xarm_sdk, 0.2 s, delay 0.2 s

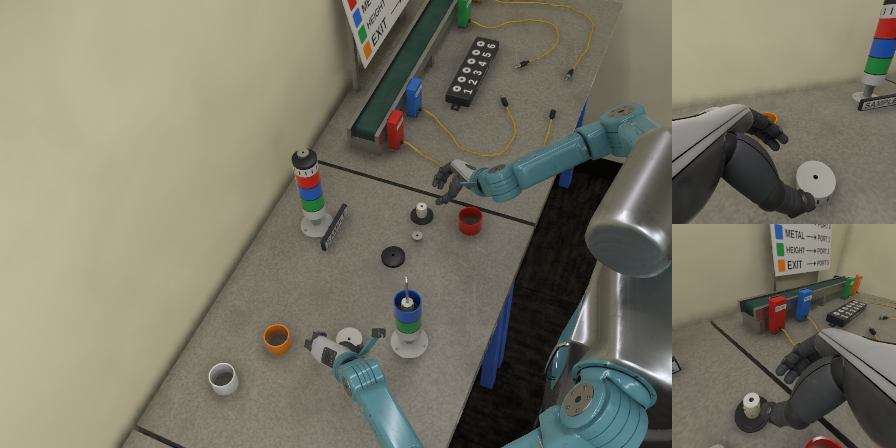R 525 -347 93, 54 25 -80, 43 -90 0, 37, tips 15 21 124, 21 73 125, 4 73 125. L 568 111 83, 8 -61 -79, -99 -12 0, 70, tips 15 -4 124, 21 -89 125, 4 -90 125. Base. Camera 85 775 1554, 34 -51 -79, -89 -44 -10
right.set_servo_cartesian([525.5, -347.4, 92.8, 179.8, -36.6, 25.6])
right.set_gripper_position(329)
right.move_thumb(15.2, 20.6, 124.2)
right.move_index(21.3, 73.0, 125.2)
right.move_middle(4.3, 72.6, 125.1)
left.set_servo_cartesian([567.7, 110.7, 82.7, -179.8, -37.6, -83.1])
left.set_gripper_position(618)
left.move_thumb(15.4, -4.4, 124.3)
left.move_index(21.3, -88.8, 125.2)
left.move_middle(3.9, -89.5, 125.1)
base.move(0.0, 0.0, 0.0)

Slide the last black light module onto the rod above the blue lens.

right.set_servo_cartesian([541.1, -339.3, 66.4, 179.8, -36.5, 25.7])
right.set_gripper_position(332)
right.move_thumb(15.3, 20.3, 124.3)
right.move_index(21.3, 72.6, 125.3)
right.move_middle(4.3, 72.7, 125.1)
left.set_gripper_position(624)
left.move_thumb(15.4, -3.8, 124.3)
left.move_index(21.2, -88.4, 125.1)
left.move_middle(4.0, -89.7, 125.1)
base.move(-0.1, -0.2, 0.0)
